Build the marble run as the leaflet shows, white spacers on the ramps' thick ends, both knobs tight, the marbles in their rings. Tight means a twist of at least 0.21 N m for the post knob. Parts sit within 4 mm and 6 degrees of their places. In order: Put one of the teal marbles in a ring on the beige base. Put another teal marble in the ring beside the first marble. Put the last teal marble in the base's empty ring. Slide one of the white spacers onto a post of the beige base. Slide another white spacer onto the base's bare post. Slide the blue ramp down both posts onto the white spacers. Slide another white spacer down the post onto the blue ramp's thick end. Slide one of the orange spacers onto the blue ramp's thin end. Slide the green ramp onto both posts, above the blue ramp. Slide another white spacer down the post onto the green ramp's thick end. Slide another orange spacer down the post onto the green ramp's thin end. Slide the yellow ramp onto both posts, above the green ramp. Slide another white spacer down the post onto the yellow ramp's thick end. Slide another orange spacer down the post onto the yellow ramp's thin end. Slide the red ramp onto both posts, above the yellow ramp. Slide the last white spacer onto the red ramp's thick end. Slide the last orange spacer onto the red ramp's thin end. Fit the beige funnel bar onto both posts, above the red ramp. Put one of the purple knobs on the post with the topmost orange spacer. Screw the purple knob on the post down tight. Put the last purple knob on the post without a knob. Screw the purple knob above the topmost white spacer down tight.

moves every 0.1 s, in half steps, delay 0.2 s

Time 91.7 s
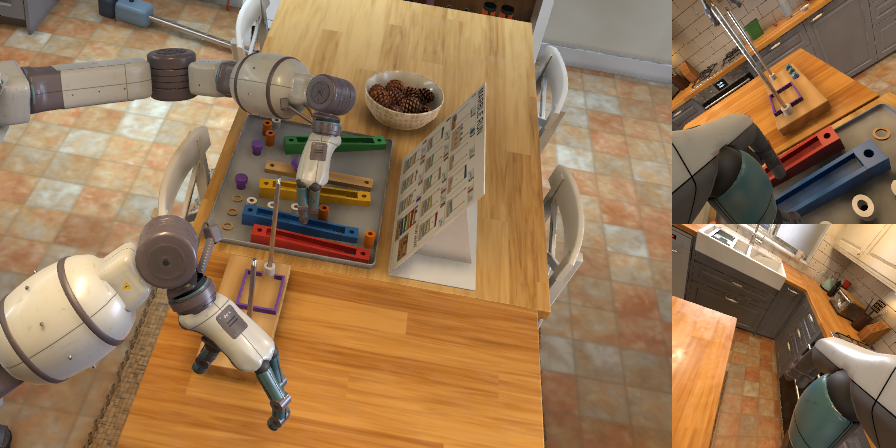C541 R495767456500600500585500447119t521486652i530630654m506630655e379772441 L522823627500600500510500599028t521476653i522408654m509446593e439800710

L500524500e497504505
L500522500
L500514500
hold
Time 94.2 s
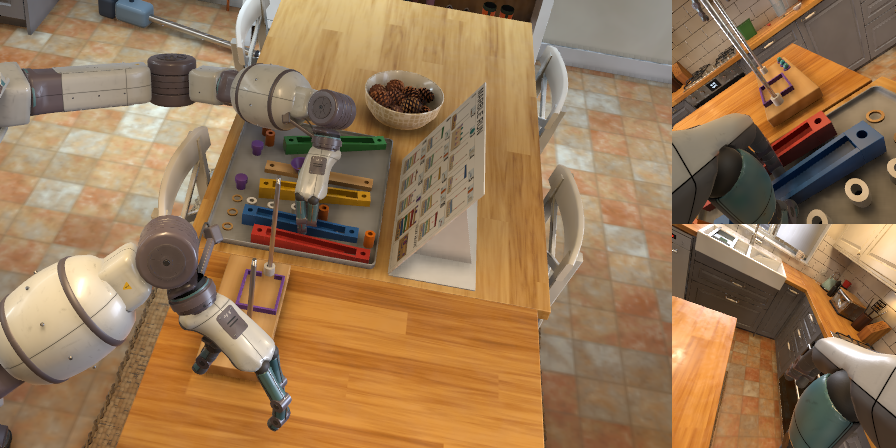C541 R495767456500600500585500447119t521486652i530630654m506630655e379772441 L522830627500600500512500599011t522461652i522412654m509446590e439803710

Lm500500496
Lm500500496
Lm500500496
hold
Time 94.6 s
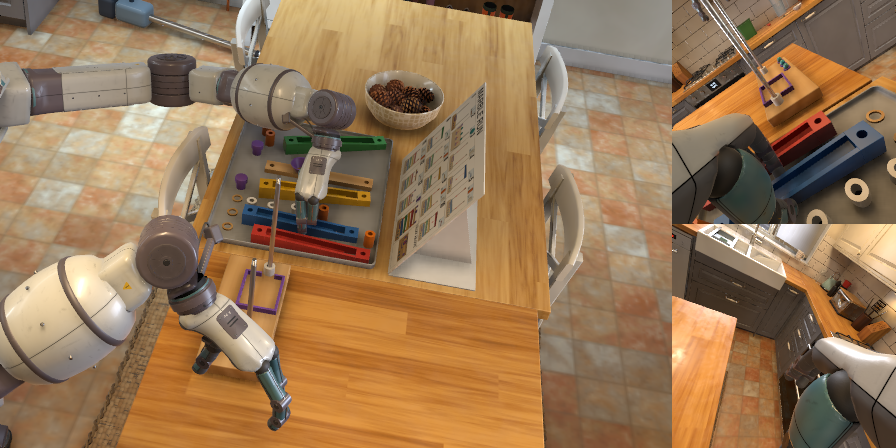C541 R495767456500600500585500447119t521486652i530630654m506630655e379772441 L522830627500600500512500599011t522460652i522412654m509446585e439803710

L500486500i504527492m500500496
L500464500
L500440500
L500426500500496500500m500499499
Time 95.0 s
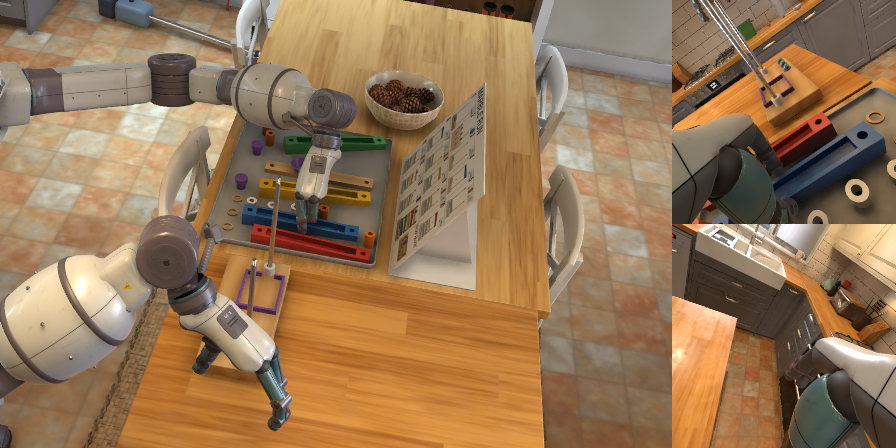C541 R495767456500600500585500447119t521486652i530630654m506630655e379772441 L522828627500600500512500599011t522460652i522412654m509446580e439801710

L500412500500488500500e504454499
L500400500500476500500e500448506
L500388500500470500500e495442510
L500386500500466500500e496438507
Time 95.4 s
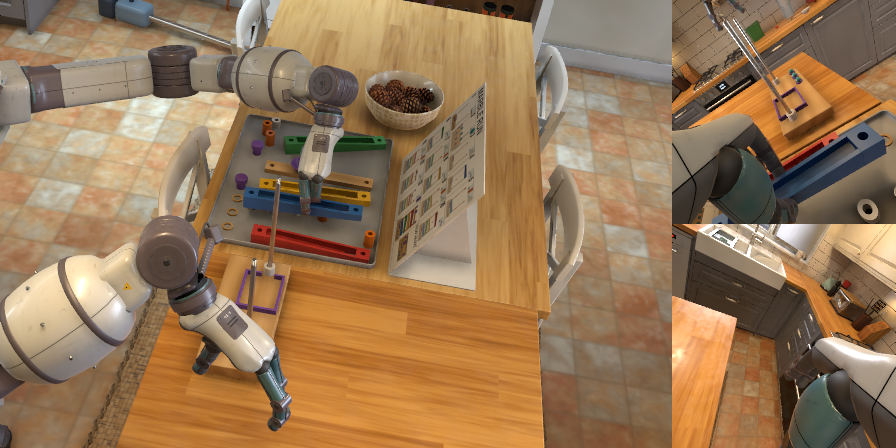C541 R495767456500600500585500447119t521486652i530630654m506630655e379772441 L522807627500600500501500600011t522460652i522412654m509445579e439793710

L500384500500466500500e493438506
L500388500500466500500e491442505
L500386500500464500500e492440500
L500386500500464500500e493436496
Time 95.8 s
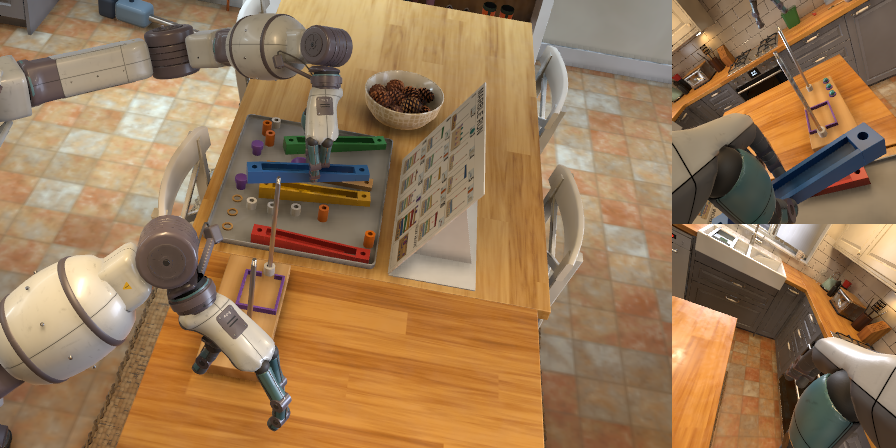C541 R495767456500600500585500447119t521486652i530630654m506630655e379772441 L522787627500600500479500598011t522460652i522412654m509445579e438781711

Re500500500 L499386498499466498500e491432492
L499386498499466498500e489428491
L498390492499464498500
L495402483500464500500
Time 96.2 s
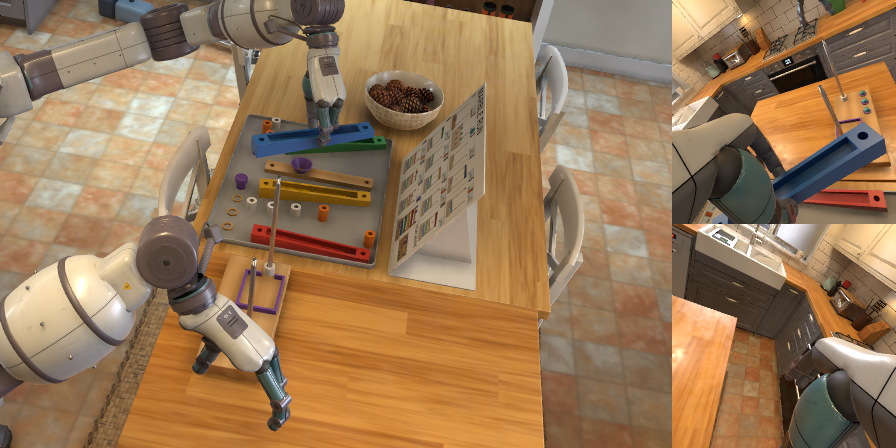C541 R495767456500600500585500447119t521486652i530630654m506630655e379772441 L522761627500600500453500588011t522460652i522412654m509445579e437767709

L487428456500464500500
L478464425499464498500
L472494402501464498500e502470477
L469508392501466498500e504470470
